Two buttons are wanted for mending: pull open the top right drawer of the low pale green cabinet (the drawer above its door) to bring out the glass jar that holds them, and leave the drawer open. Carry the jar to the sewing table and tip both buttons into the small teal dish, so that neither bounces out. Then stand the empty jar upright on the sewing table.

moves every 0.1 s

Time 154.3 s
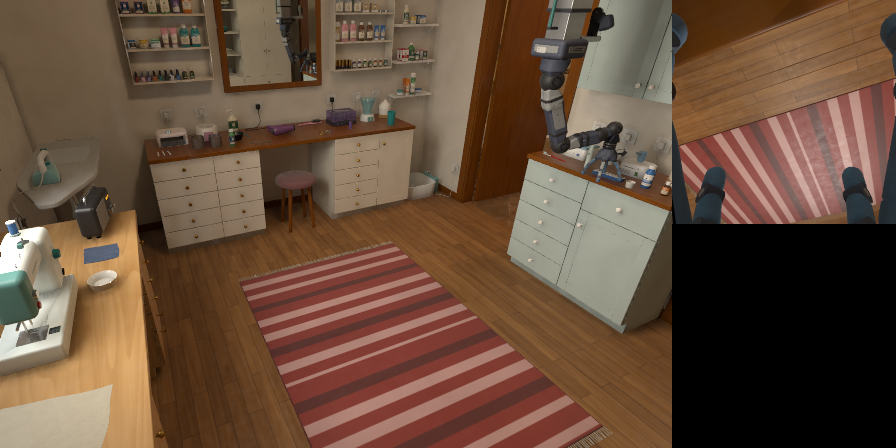C528 R857700766503600497436500423150t500414647i586500647m500586647r414500647e792658768

hold
B497498502
B491494506
B482489513
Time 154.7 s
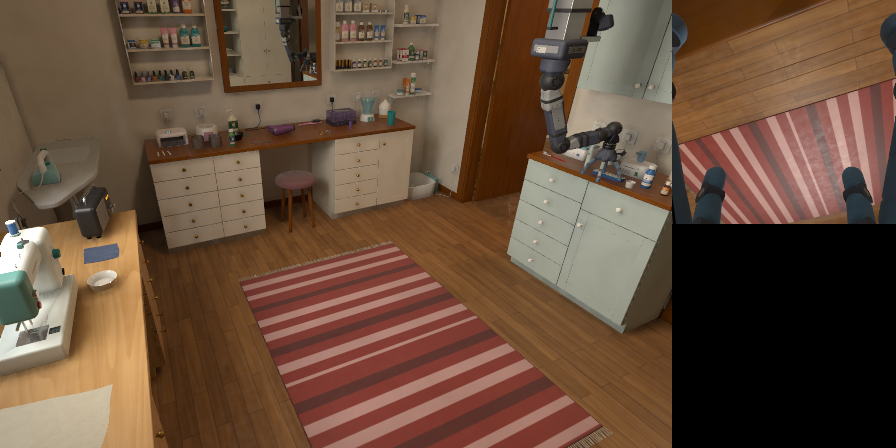C528 R856700765503600497437500422150t500414647i586500647m500586647r414500647e791658766

B472483520
B464477526
B457472530
B451468534
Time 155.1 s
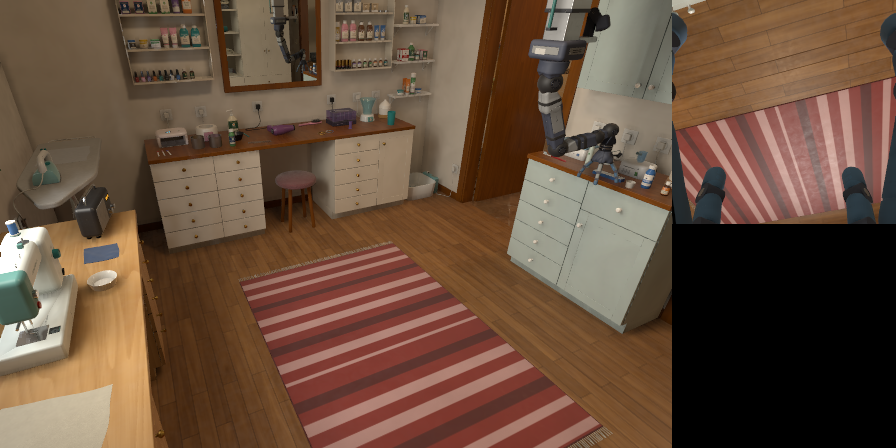C528 R846700756503600498443500418150t500414647i586500647m500586647r414500647e782658754

B447465538
B445463540
B444462541
B444463540
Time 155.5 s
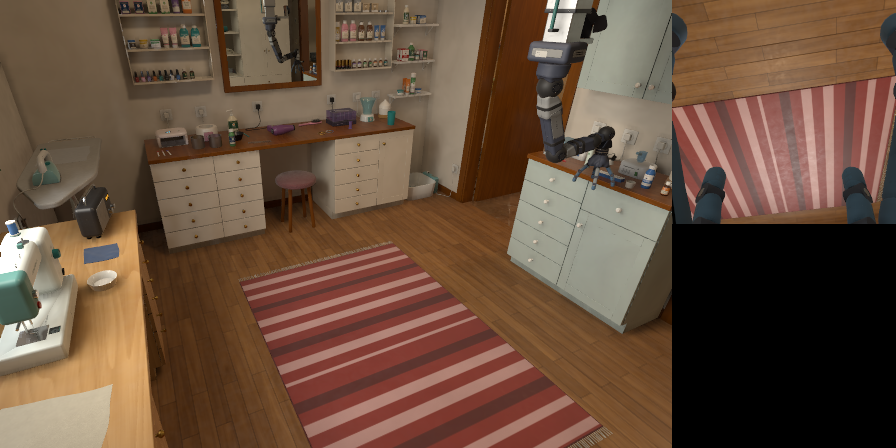C528 R832700741503600498454499411150t500414647i586500647m500586647r414500647e770658732

B445464539
B449466536
B454469533
B460474529
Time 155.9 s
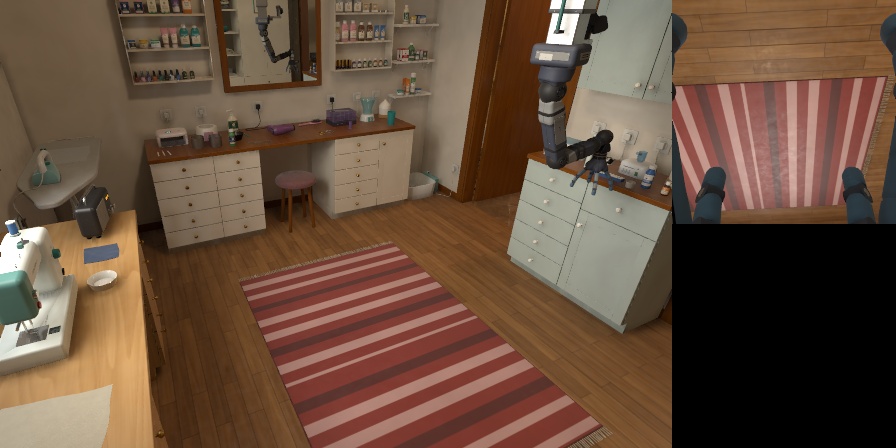C528 R822700727503600498463500407150t500414647i586500647m500586647r414500647e760658711

B467479524
B476485517
B485491511
B494496505
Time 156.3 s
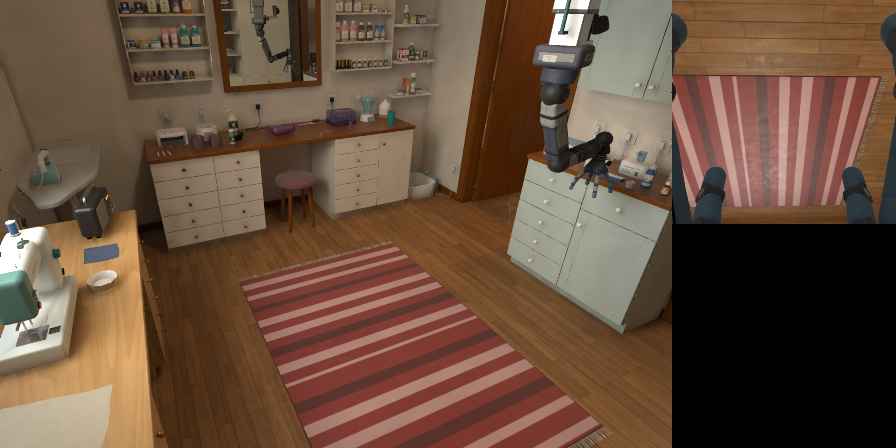C528 R818700720503600498468500405150t500414647i586500647m500586647r414500647e756658699

hold
hold
hold
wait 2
R500501500
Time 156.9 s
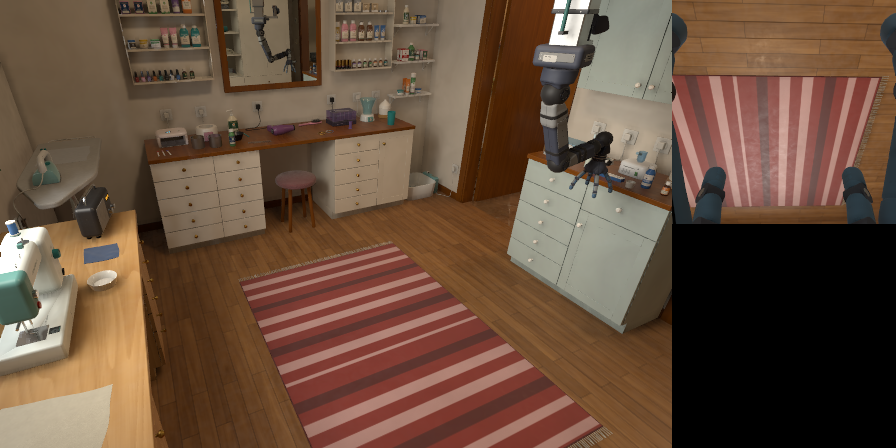C528 R818700721503600499468500405150t500414647i586500647m500586647r414500647e756658699

R500506500e500506500
R500512500e500512500
R500517500e500518500
R500522500e499521500
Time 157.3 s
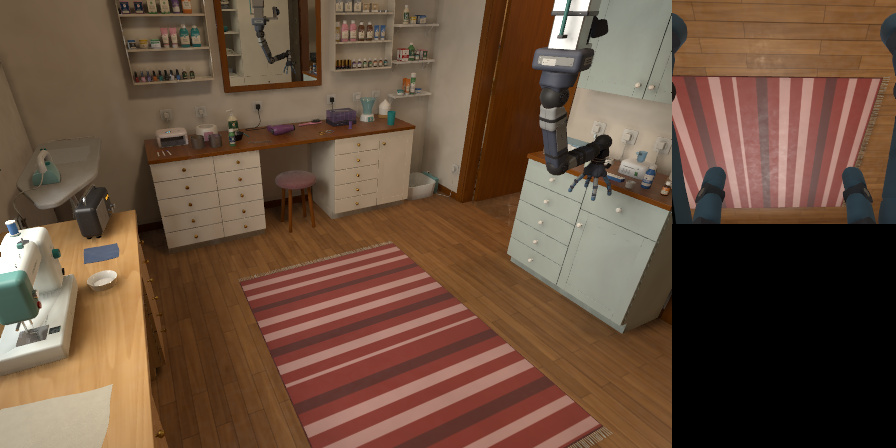C528 R818704721503600499468500405150t500414647i586500647m500586647r414500647e756662699

R500527500e498523499
R500526500e499522499
R500523500e499521500
R500519500e500521500
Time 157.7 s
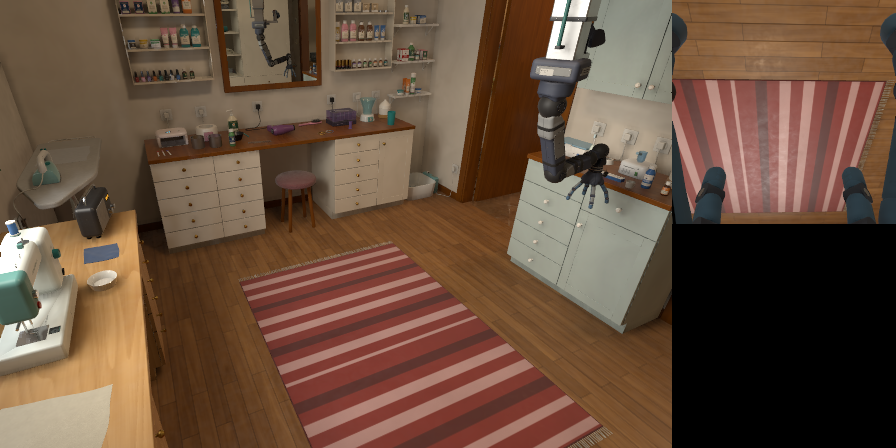C528 R818715721503600499468500405150t500414647i586500647m500586647r414500647e756672699

R500521500e500521500
R500520500e500521500
R500521500e500521500
R500521500e500521500
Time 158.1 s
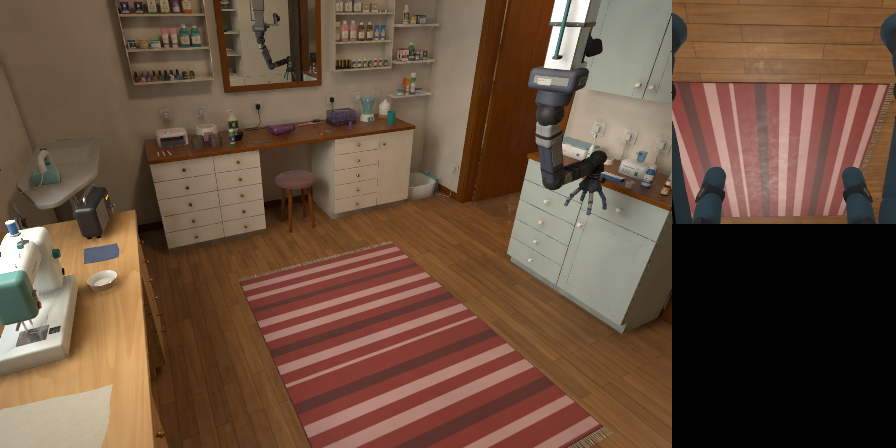C528 R818724721503600499468500405150t500414647i586500647m500586647r414500647e756681699

R500521500e500521500
R500521500e500521500
R500520500e500521500
R500520500e500521500
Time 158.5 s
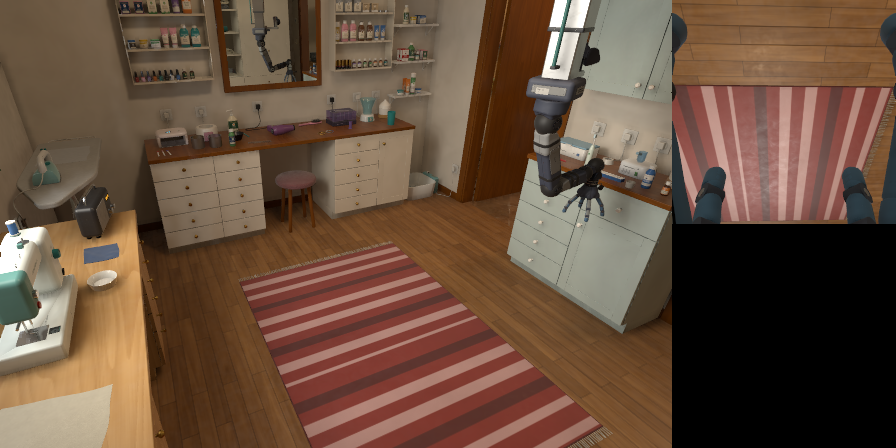C528 R818733721503600499468500405150t500414647i586500647m500586647r414500647e756690699

R500520500e500521500
R500520500e500521500
R500517500e501521500
R500511500e501516501
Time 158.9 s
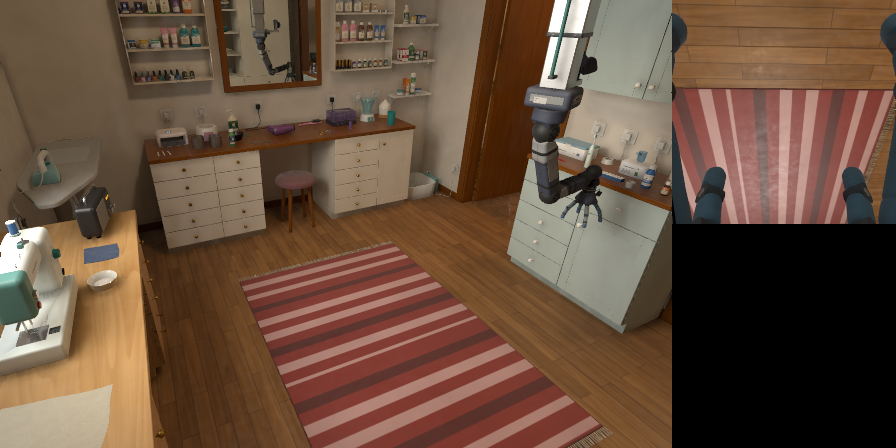C528 R818741721503600499468500405150t500414647i586500647m500586647r414500647e756699699

Re501508500
hold
hold
hold
hold
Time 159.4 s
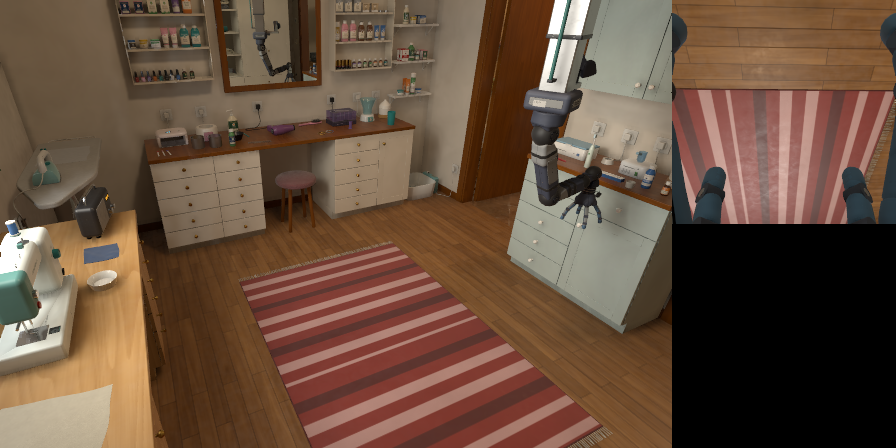C528 R818742721503600499468500405150t500414647i586500647m500586647r414500647e756701699

R503502502501498498500t500503500i497500500m500497500r503500500
R506504504501495496500t500507500i493500500m500493500r507500500
R511506507502492494500t500510500i490500500m500490500r510500500
R516508510503489491500t500511500i490500500m500490500r510500500
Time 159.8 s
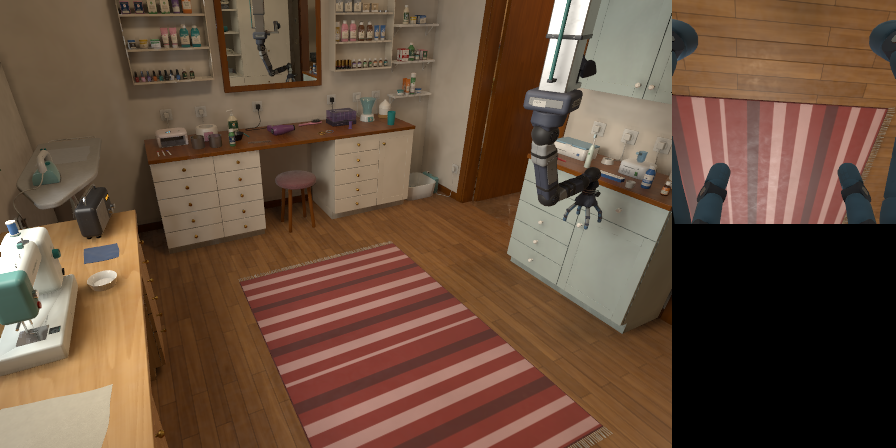C528 R822744723510599501476504403139t500423647i577500647m500577647r423500647e756701699

R518509512504487489500t500509500i490500500m500490500r510500500
R518508512503486488500t500507500i489500500m500489500r511500500
R519506511503486487500t500505500i489500500m500489500r511500500
R519505511502486487500t500505500i489500500m500489500r511500500
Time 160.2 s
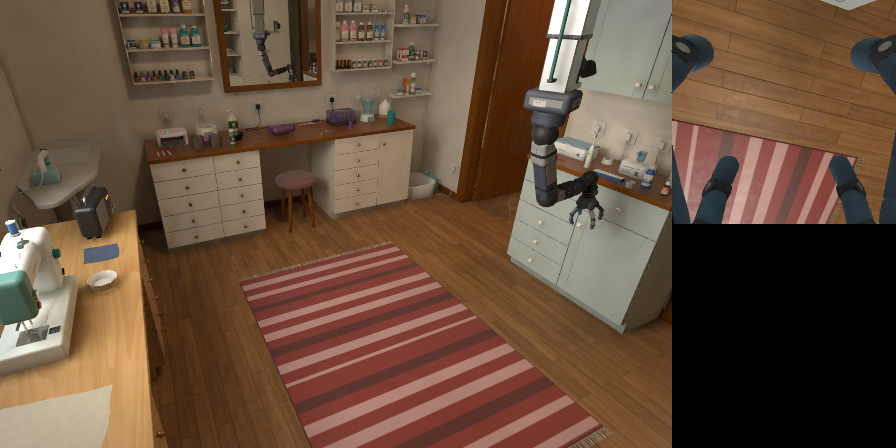C528 R830747728526596509498510401117t500432647i565500647m500565647r435500647e753702699

R518505510501486487500t500506500i489500500m500489500r511500500
R517504510501487487500t500507500i489500500m500489500r511500500
R516502509500488486500t500508500i489500500m500489500r511500500
R516501508499488486500t500508500i489500500m500489500r511500500
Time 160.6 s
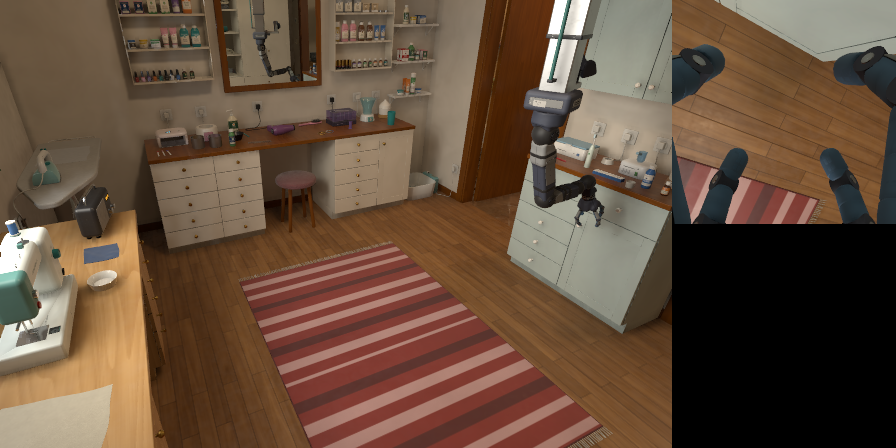C528 R838748733541590516519509402096t500440647i552500647m500552647r448500647e751703698

R516500507498488485500t500509500i488500500m500488500r512500500
R516499506497489485500t500509500i488500500m500488500r512500500
R515499506496489485500t500509500i488500500m500488500r512500500
R514497506496489485500t500509500i488500500m500488500r512500500
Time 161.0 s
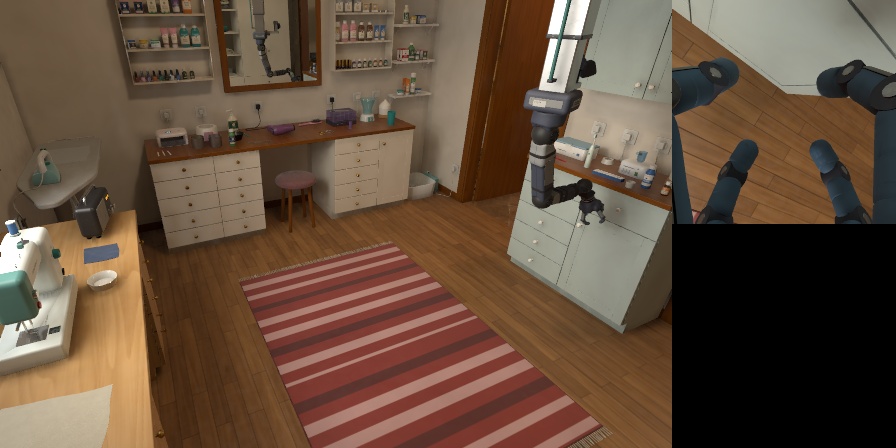C528 R845747735556580520536498407072t500451647i539500647m500539647r461500647e748703698

R514496504496489485500t500510500i494500500m500494500r506500500
R513496504495490485500t500511500i494500500m500494500r506500500
R512495504494491484500t500511499
R511493504494491484500t500503499i495500499m500495499r505500499
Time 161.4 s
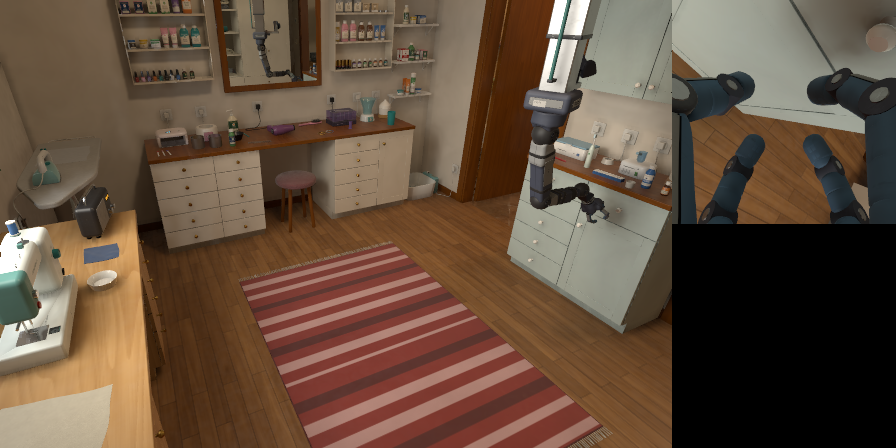C528 R851745737570568524547482414052t500464647i532500647m500532647r468500647e746704697

R510492502493491484500t500510496i484500494m500484494r516500494
R509492501493492485500t500502501i500500499m500500499r500500499
R508492501492493485500t500503501i503500501m500503501r497500501
R507491500492494484500t500498501i505500502m500505502r495500502
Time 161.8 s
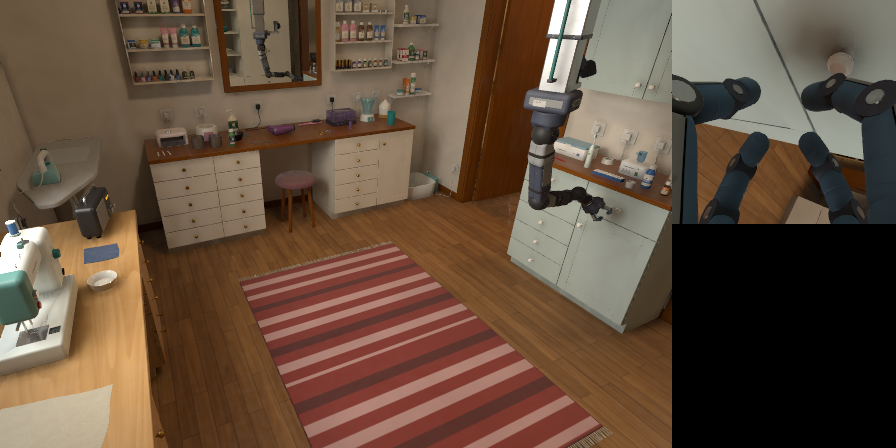C528 R855741738581553526550461423046t500467647i529500646m500529646r471500646e743705696

R506490500491494484500t500501500i504500501m500504501r496500501
R504490499491495485500
R504489499491495485500
R503490499491496486500
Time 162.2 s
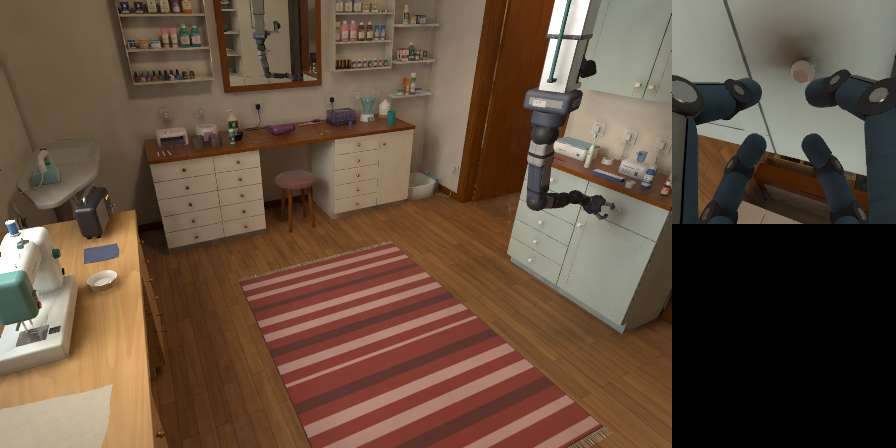C528 R858736738589538526545441433047t500468646i531500646m500531646r469500646e741705695

R502492499493497489500
R501495499496498493500
R501498499498499496500
hold
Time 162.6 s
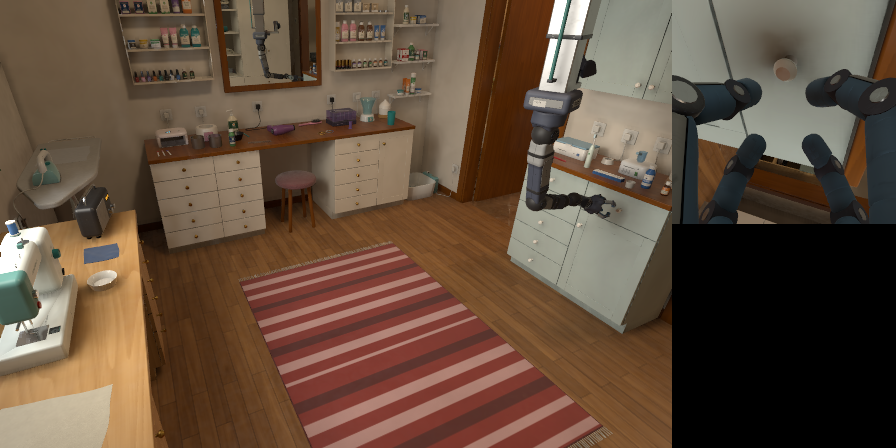C528 R858734737591531526541433438047t500468646i531500646m500531646r469500646e740705695

hold
hold
hold
R506502502
R514505504
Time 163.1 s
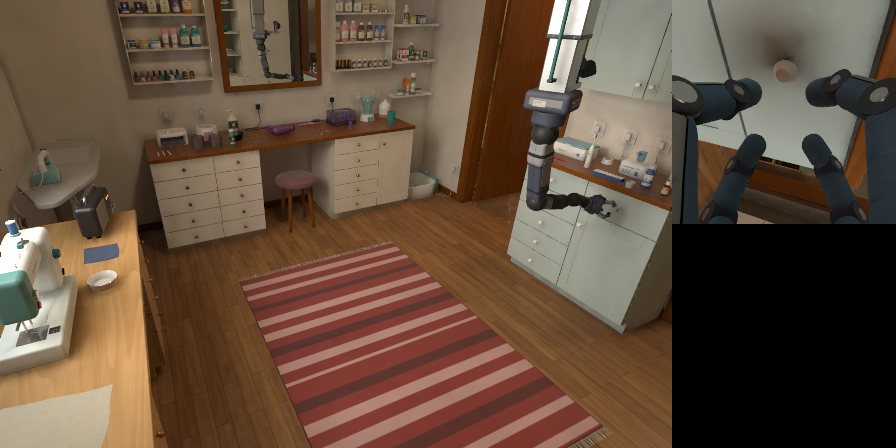C528 R860735738591531526541433438047t500468646i531500646m500531646r469500646e741705695

R525508508
R533511511
R534512511
R530510509
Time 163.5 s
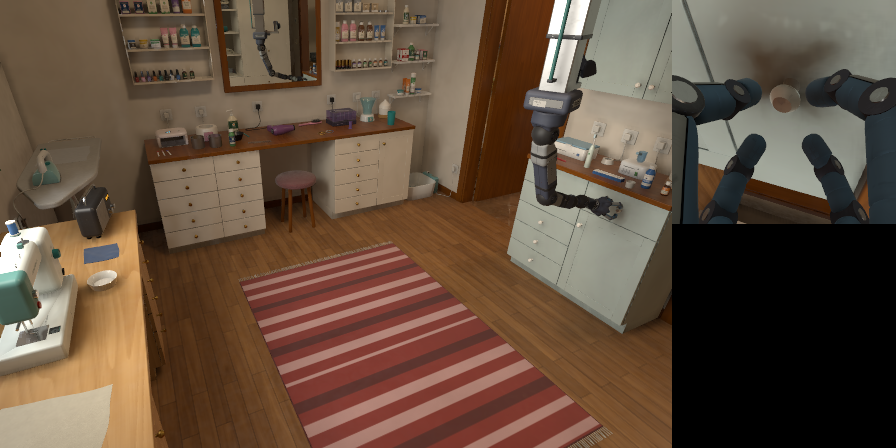C528 R873739742592531526540433438047t500468646i531500646m500531646r469500646e754701701

R522508506
R517506505
R511504503
R507502502
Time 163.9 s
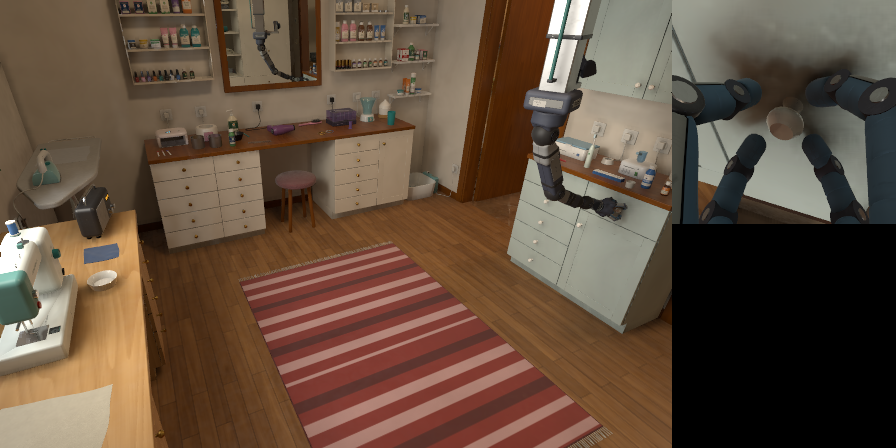C528 R880741744591531526540433438047t500468646i531500646m500531646r469500646e764696705

hold
hold
Rt500501500i500500501m500499500r501500500
Rt500505500i497500501m500496500r504500500
Rt500508500i493500501m500492500r508500500
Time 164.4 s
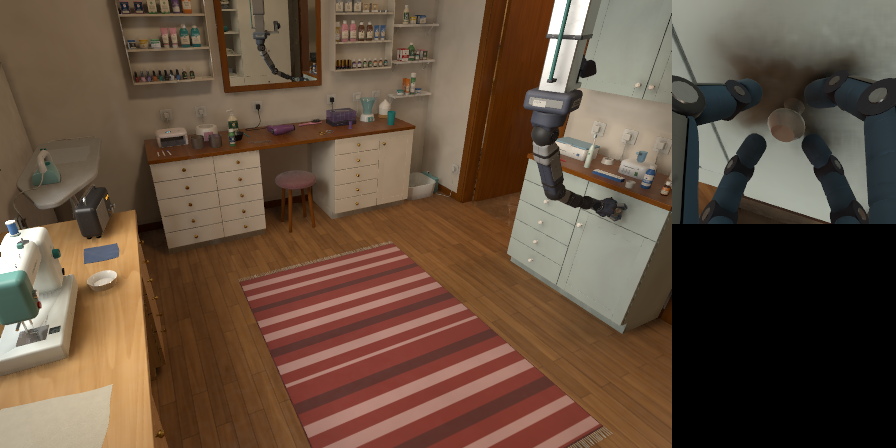C528 R880741744591531526541433438045t500470646i530500646m500530646r470500646e765696705

Rt500510500i490500500m500489500r511500500
Rt500511500i489500500m500489500r511500500
Rt500509500i491500500m500491500r509500500
R500501500t500507497i489500495m500490495r510500495
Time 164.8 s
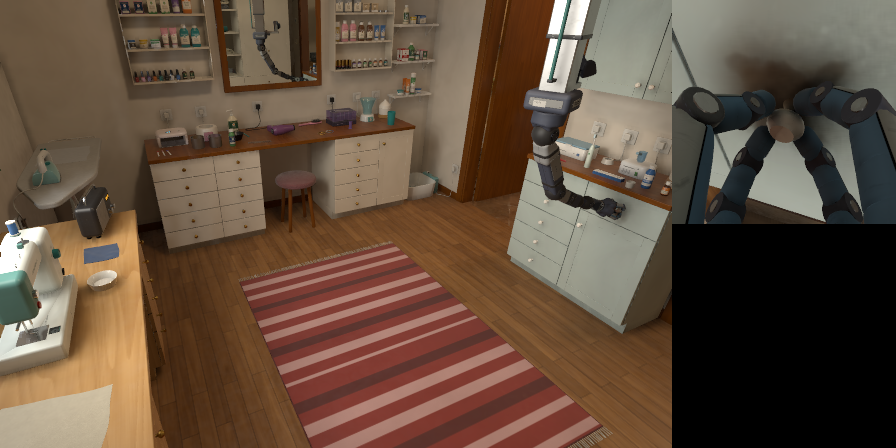C528 R880741744591531526541433438023t500481647i519500647m500520647r481500647e765696705

R500501500500499500500t500515491i477500486m500477486r522500487
Rt500523484i467500476m500465475r533500476
R495500499t500523484i467500476m500465475r534500476
R491500496i469500478m500468477
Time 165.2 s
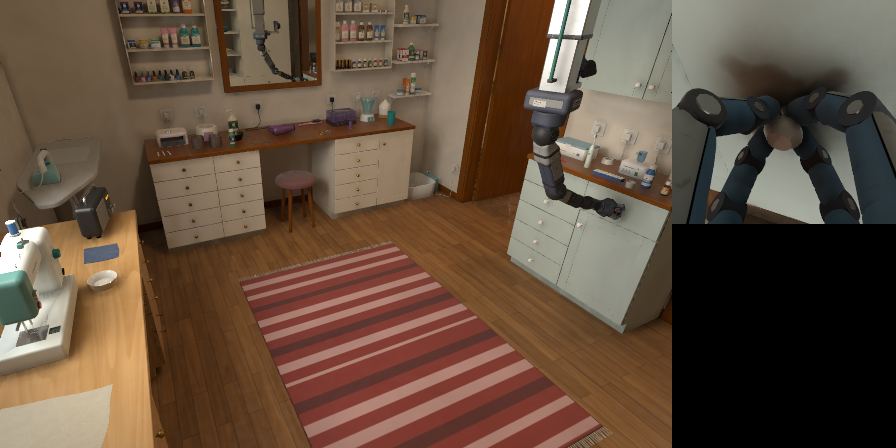C528 R880741744591531527541433438011t500486644i512500642m500513644r483500645e765696705

R485501492t500520486i474500483m500472479r535499474
R479501490
R471501486i474500484
R465501483r536499473
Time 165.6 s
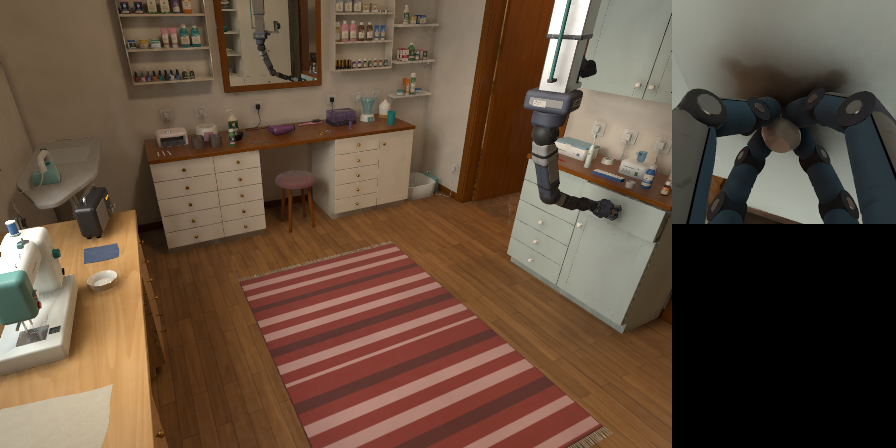C528 R873741741591530528541433438011t500486644i512500641m500513643r483500645e756701701

R460501481
R457501479
R455501479i475500485
R455501479
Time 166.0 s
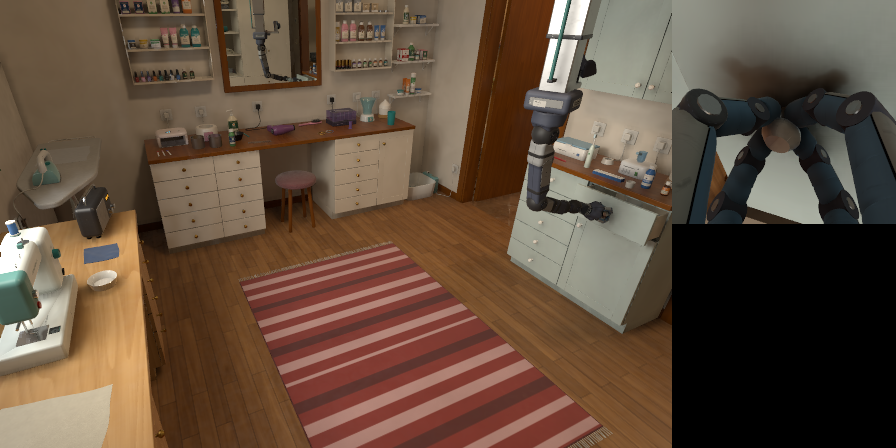C528 R856741733591530528541433438011t500486644i512500642m500513644r483500645e738706693

R456501479
R456501479
R456501479m499472479r536498472
R456501479t499521486i476499486
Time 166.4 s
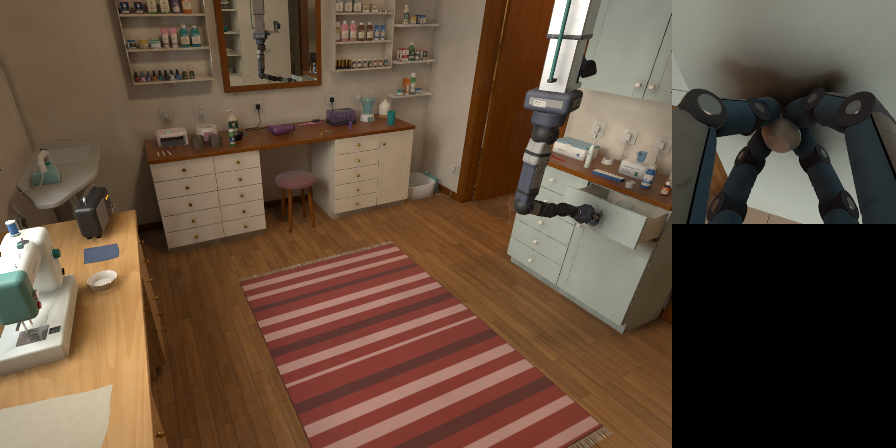C528 R838741725591530528541433438011t500486644i512500642m500513644r483500645e720706686

R459501480
R463501482
R469501485
R475501488t499521486i477499487m498472479r537498471
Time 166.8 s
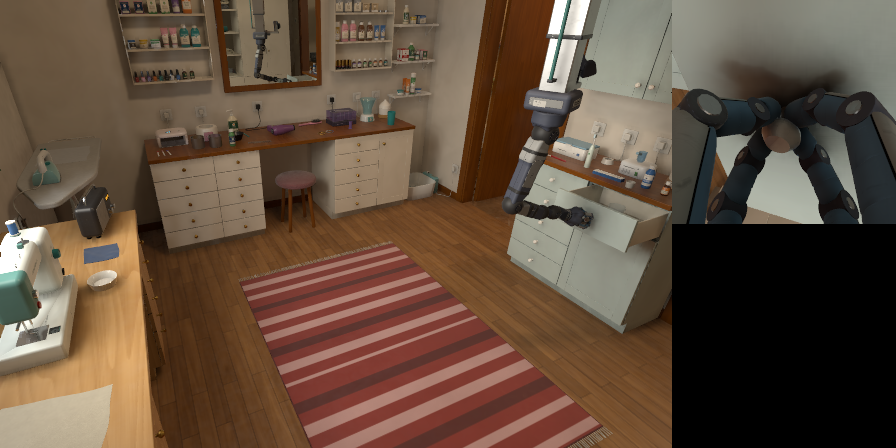C528 R824741718591530528541432438011t500486644i512500642m499513644r483500645e705703682

R483501492
R489501494
R494501497
R496501498t499521486i478499488r537498470
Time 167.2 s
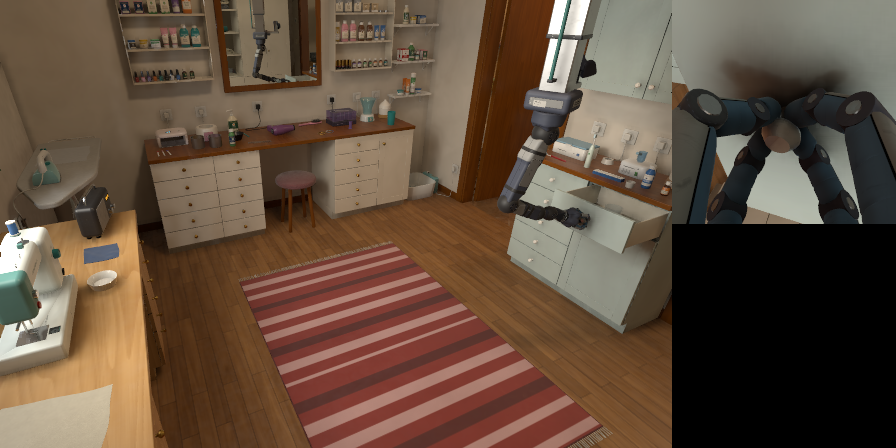C528 R819741716591529528540432438011t500486644i512500642m499513644r483500645e700702682

hold
Rt499521486r538498469
Rt499516490i483499492m498478486r531498479
R497501498t500506497i494500498m499492496r512499494
R496501498t500499500i500500501m500501500r500500501
R496501498i501500500r499500500
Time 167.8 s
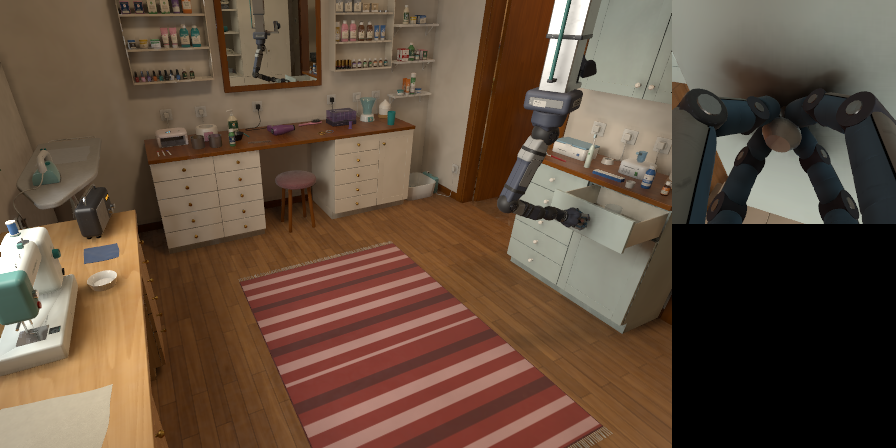C528 R819741716591530528541432438013t500485644i512500642m500514644r482500646e700701682

R496501498t500499499m500500499
R496501498i501500499m499500499r500500499
R495500498t500498499i502500499m499501499r498500499
R494500497t500492501i509500501m499508500r493499500
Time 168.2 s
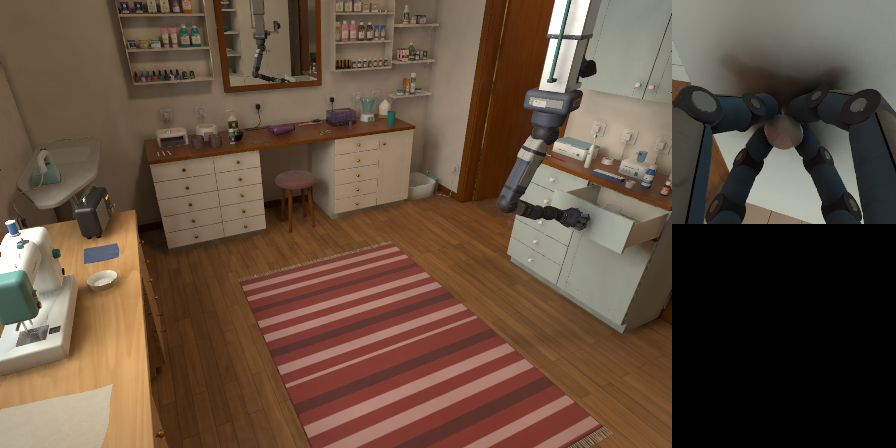C528 R818741715591531527541433438020t500482644i516500643m500518645r480500646e699701681

R491500497t500486502i516500502m499514500r487499500
R486499496499501501500t500482502i522500502m499519500r485499500
R483496495499500502500t500485501i520500502m500519500r486500500
R483491495500500502500t500488501i515500502m501514501r488500501
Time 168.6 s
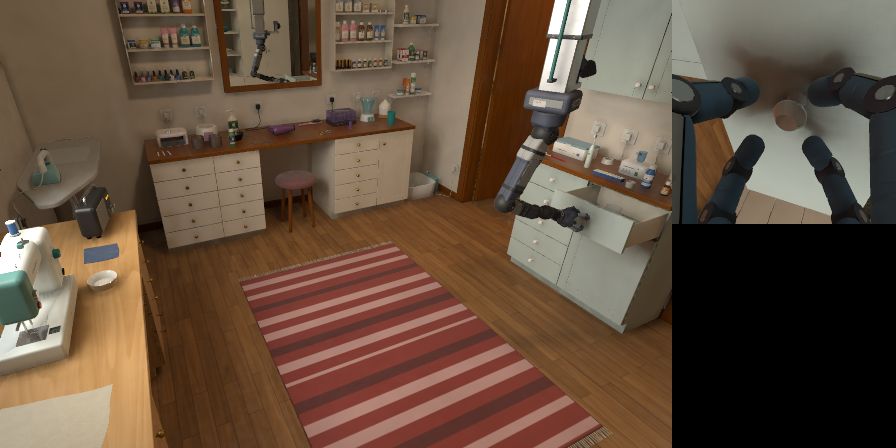C528 R812741714591533527542433439055t500464646i536500645m499535645r466500646e694699679

R484485496500500502500t500490500i511500501m501511501r489500501
R490475497499500502500t500489500i510500501m501510501r488500501
R496466499t500489500i511500500m500511501r488500500
R501458501500500501500t500489500i512500500m500511500r488500500
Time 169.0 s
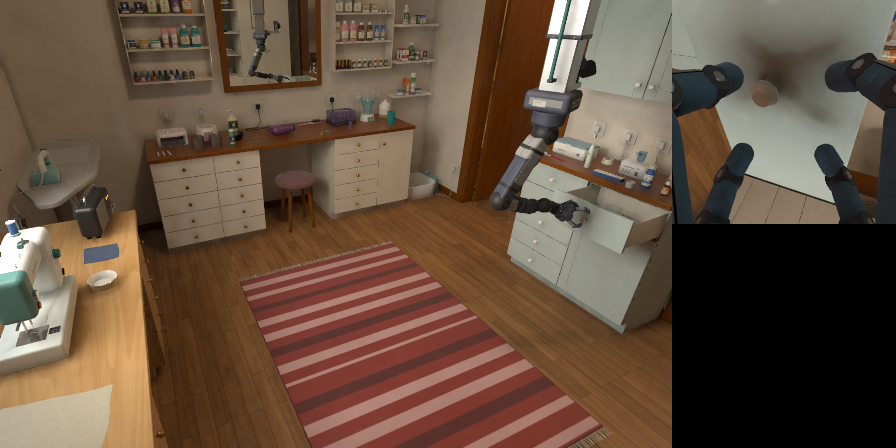C528 R807731712590535526544434439080t500452646i548500647m500548646r453500647e688696677

R503454501500500502500t500489500i512500500m500512500r488500500
R508456503499500503500t500488500i512500500m500512500r488500500
R515461505498500505500t500488500i512500500m500512500r488500500
R525466509498499507500t500491500i509500500m500510500r490500500
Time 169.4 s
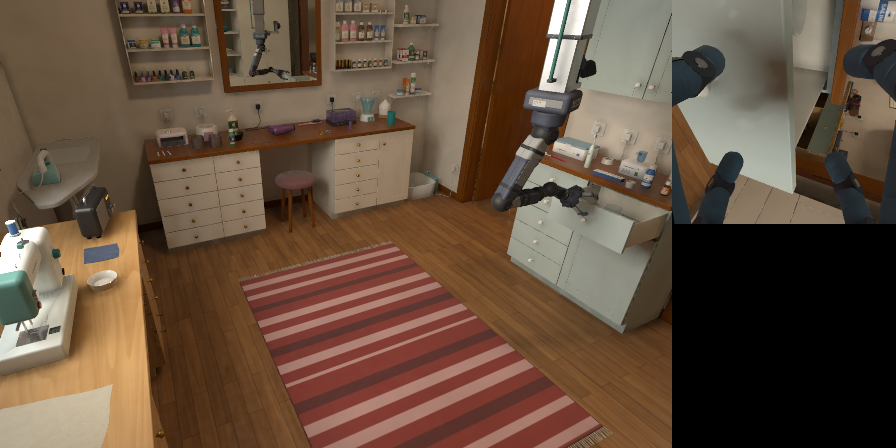C528 R811713713588540526547435440108t500437647i562500647m500562647r439500647e693698677

R532470513497499510500
R536475516497499512500
R538480518496498512500t500499500
R539490519496498512500
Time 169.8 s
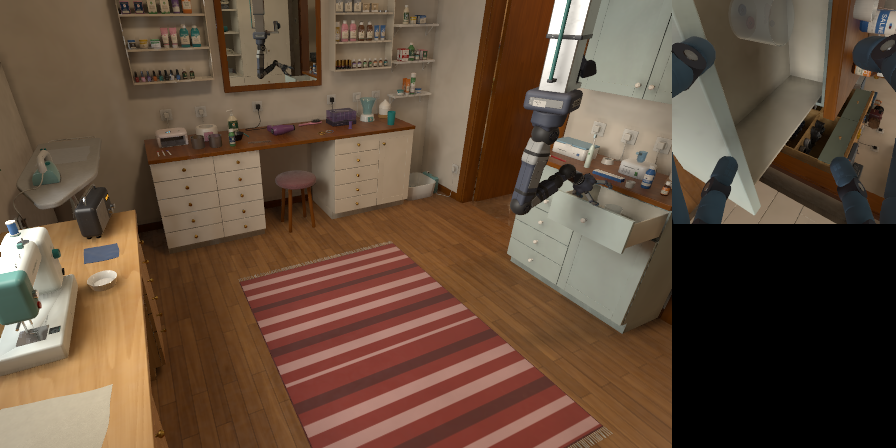C528 R825702720580554526558440444119t500433647i568500647m500568647r433500647e722706687

R540499520496499511500
R542506521497499510500
R544510521497498510500
R544510524497498510500
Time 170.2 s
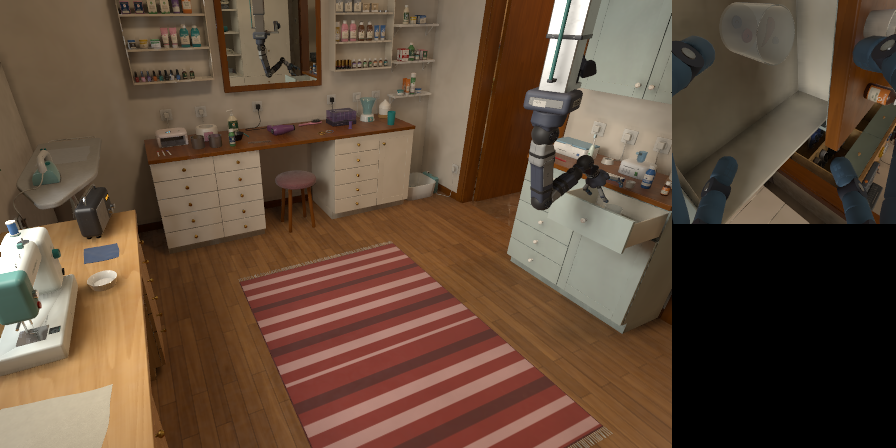C528 R843704728570567524568447448120t500432647i568500647m500568647r433500647e749703696

R542509524497498509500
R537515520497498509500
R530522518497499508500
R521528513497499507500
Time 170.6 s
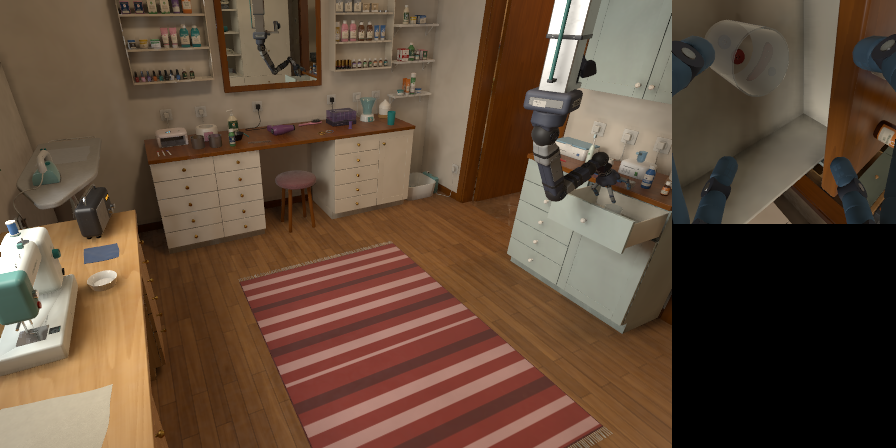C528 R859711738560577522575455452120t500432647i568500647m500568647r433500647e766696703

R514531508498499506500
R507526505499500504500
R503517503499500502500
R501508501
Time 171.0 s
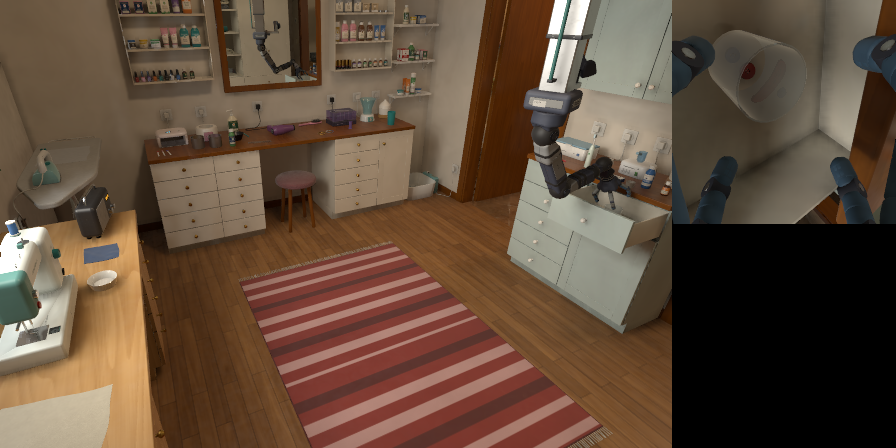C528 R863721740555581521578459454120t500432647i568500647m500568647r433500647e770693705

hold
hold
hold
R502505500
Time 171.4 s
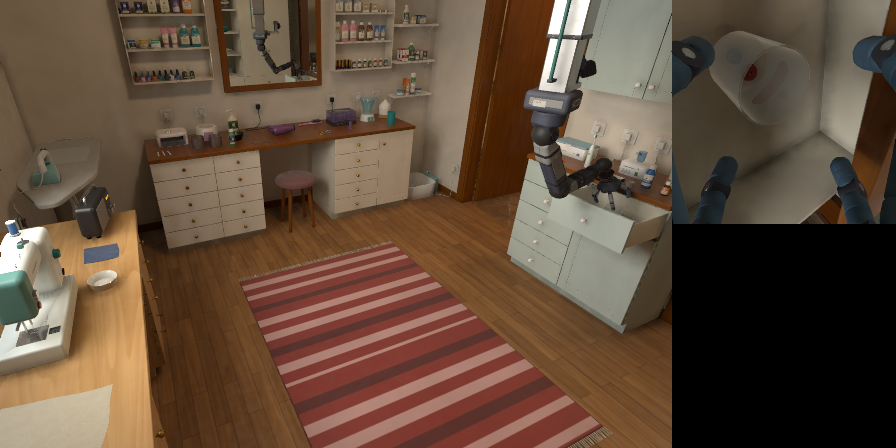C528 R863722740555581521578458454120t500432647i568500647m500568647r433500647e770694705

R506510501
R510517502500500501500
R514523502500501501500
R513526502500501501500
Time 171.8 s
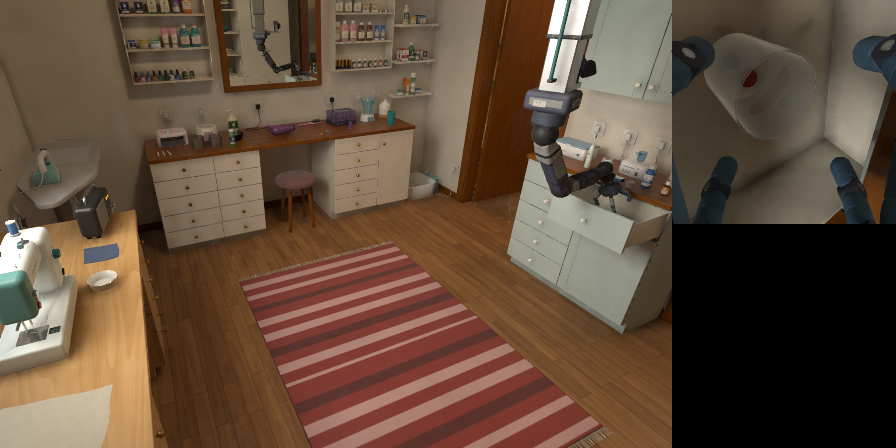C528 R867729741554582520579459454120t500432647i568500647m500568647r433500647e772692705

R510526503
R507523502
R504521501
R502519501
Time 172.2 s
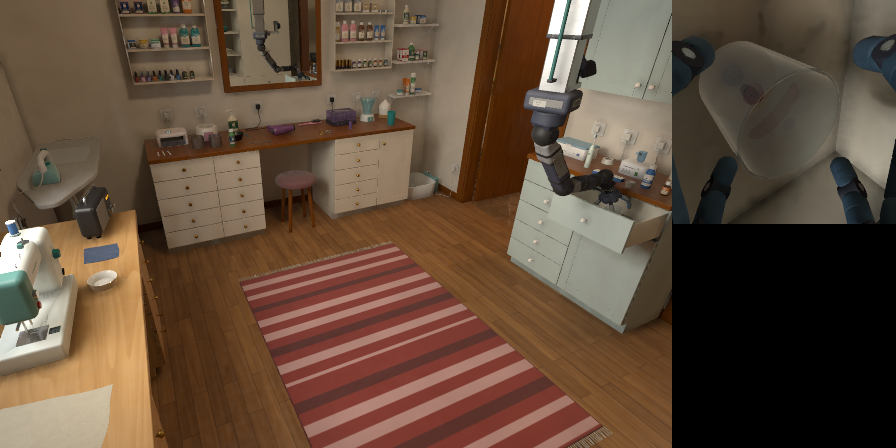C528 R871739742554582520579460453120t500432647i568500647m500568647r433500647e774691706

R501516501
R501512501
R500508501
hold
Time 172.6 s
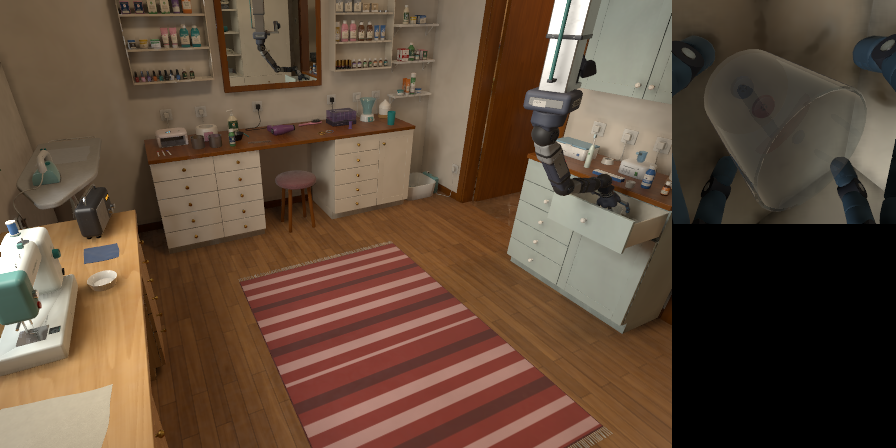C528 R871744742554582520579459453120t500432647i568500647m500568647r433500647e774690706

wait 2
Rt500503500i499500500m500499500r501500500
Rt500506500i495500500m500495500r504500500
Rt500509500i492500500m500492500r507500500
Rt500510500i489500500m500489500r510500500
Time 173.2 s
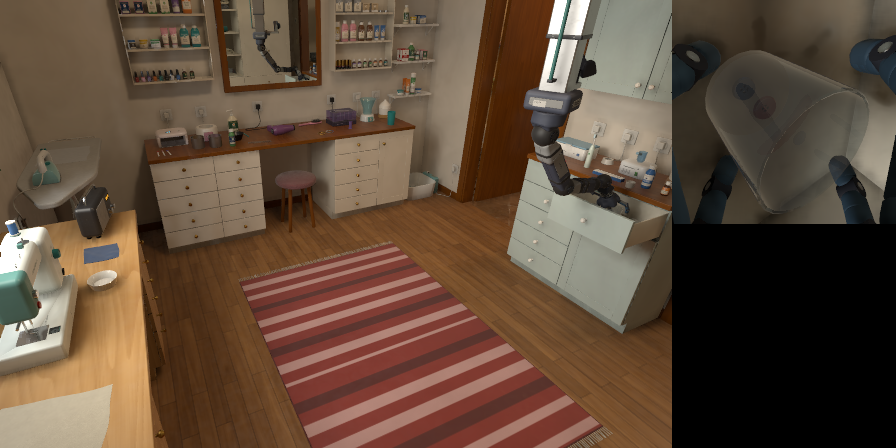C528 R871744742554582520579459453111t500437647i564500647m500564647r436500647e774690706

Rt500508500i488500500m500488500r511500500
Rt500505500i488500500m500488500r511500500
Rt500504500i488500500m500488500r511500500
Rt500504500i488500500m500488500r511500500
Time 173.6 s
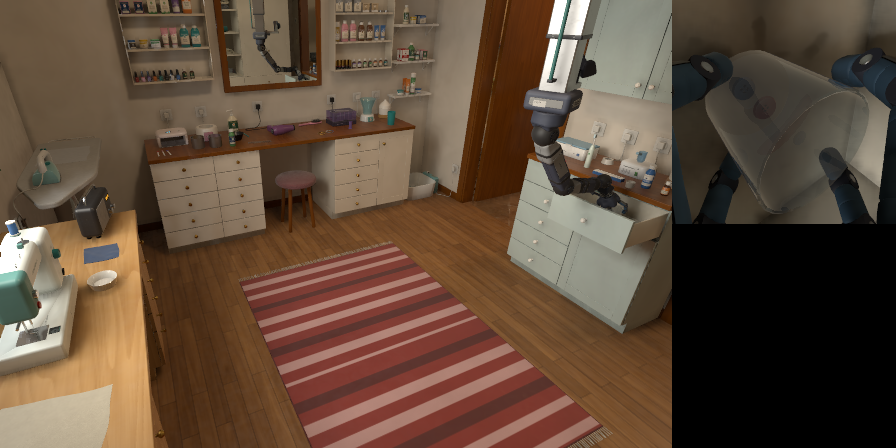C528 R871744742554582520579459453090t500446647i551500647m500551647r448500647e774690706

Rt500506500i492500500m500501500r503500500
Rt500501500i498500500m500499500
Rt500507499i489501498m500489498r512501498
Rt500512498i480500495m500477495r522500495
Rt500517497i473500493m500472493r528500493
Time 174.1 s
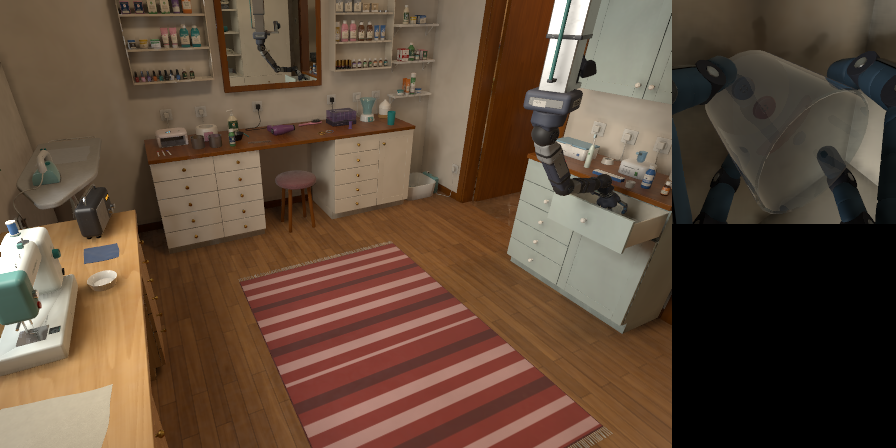C528 R871744742554582520579459453085t500448646i548500647m500549646r450500647e774690706

R499498499
R498494499i475501494m500475494
R497488499m500476495r526501494
R496482498
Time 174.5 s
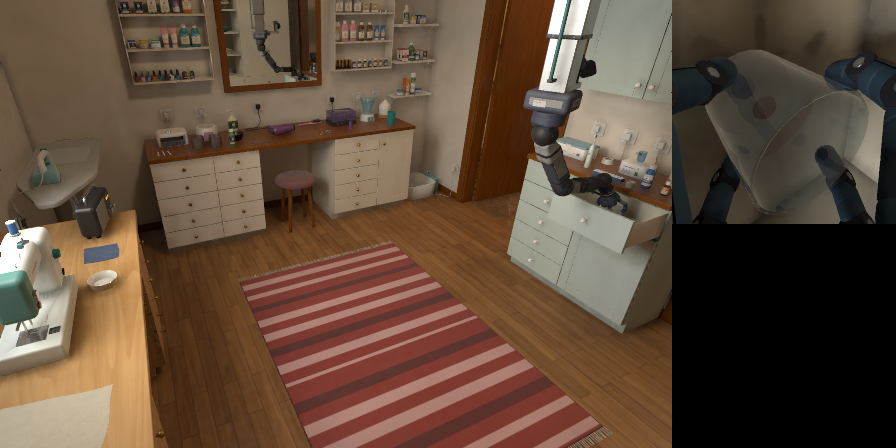C528 R870742741554582520579459453083t500449646i547499646m500547646r450499646e773691706

R493476497
R491470495
R490464495
R489461494
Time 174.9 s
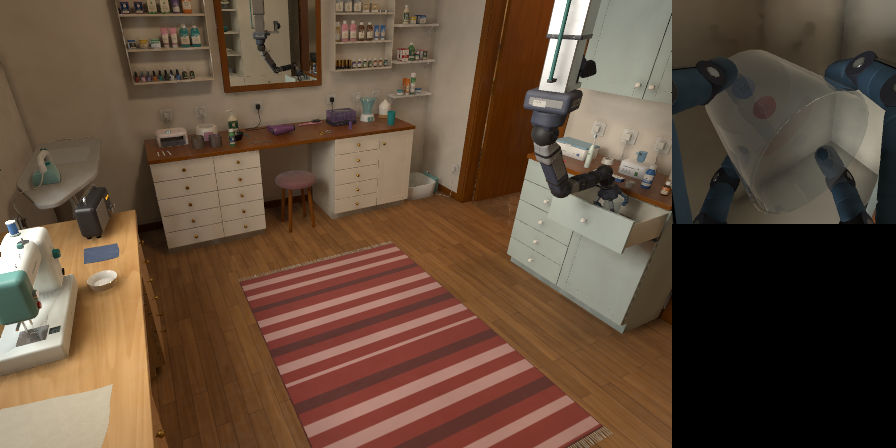C528 R866730740554582520579459453083t500449646i547499646m500547646r450499646e771693705

R487459493
R484459492500501500500
R481459491
R479462490500500499500
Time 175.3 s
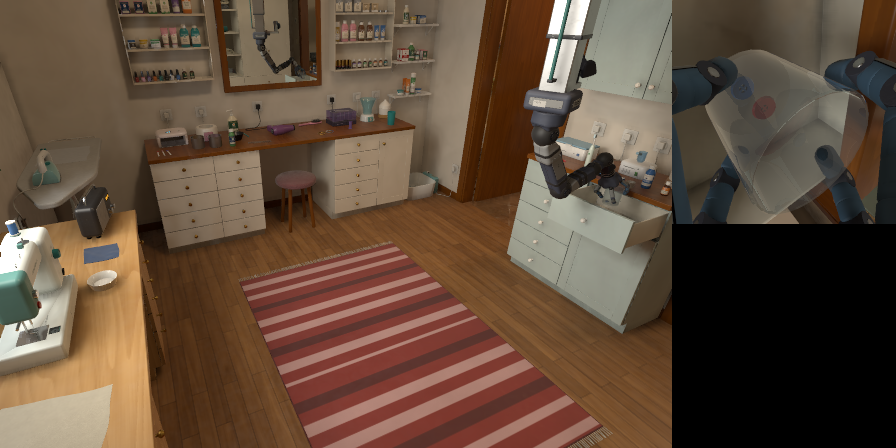C528 R859712736555581520578459453083t500449646i547499646m500547646r450499646e770694704

R480467491500500499500
R482473492
R487481494
R492489496
